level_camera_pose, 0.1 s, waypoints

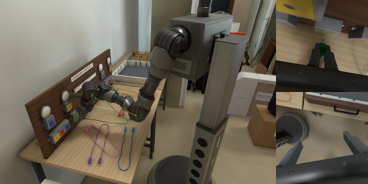R 346 470 1514, -25 97 -3, -13 -1 99, 101. L -333 657 876, -36 93 10, 27 0 96, 12. Base. Camera 1572, 0 49 87, 100 0 0
R587618629475597497487499599101 L417664469464593510527500596012 B500500500

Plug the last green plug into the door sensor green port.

R587618629474597497488500599101 L417664469464593510527500596000
